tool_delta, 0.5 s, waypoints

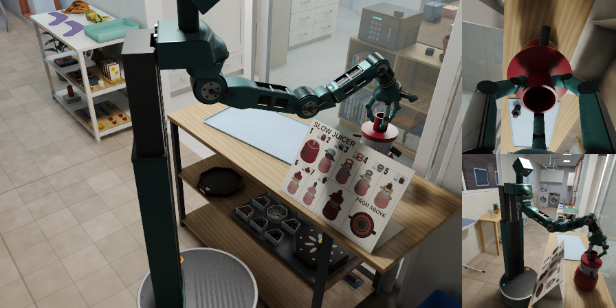R 550 799 1384, 1 100 0, -93 1 -37, 43, tips 0 -30 152, 27 15 152, -26 15 152. Base. Camera 1060, 0 56 83, 100 0 0

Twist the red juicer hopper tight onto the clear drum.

R500500504499500500510t500493501i505503500m494503500
